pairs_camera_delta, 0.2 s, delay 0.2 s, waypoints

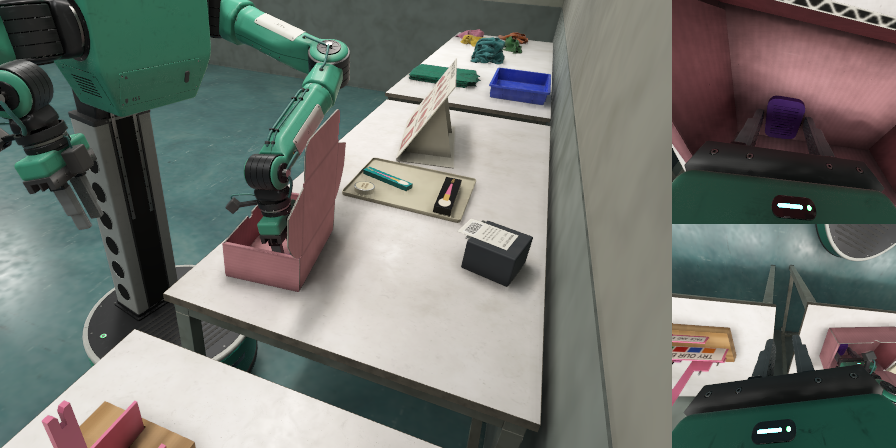R -403 -13 750, 21 84 49, 9 -52 85, 26. L -105 77 1020, 15 87 47, 26 -50 83, 59. Base. Camera 1422, 5 -85 -52

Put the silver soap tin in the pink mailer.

R: position x=+0 y=+0 z=+0 rotation rx=-0.1 ry=+0.4 rz=-0.2 | L: position x=-6 y=-68 z=-42 rotation rx=+0.0 ry=+0.0 rz=-0.1 | base forward=+0 left=+0 turn_left=-0.1
